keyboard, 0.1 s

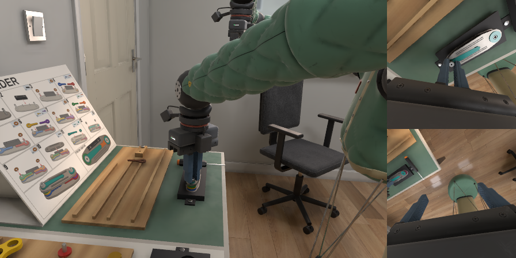R 143 76 916, 0 100 0, 34 0 94, 110. L 10 319 594, 0 100 0, 79 0 61, 12. Base. Camera 1190, 1 32 95, 100 -4 0

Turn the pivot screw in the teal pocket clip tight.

L> z15
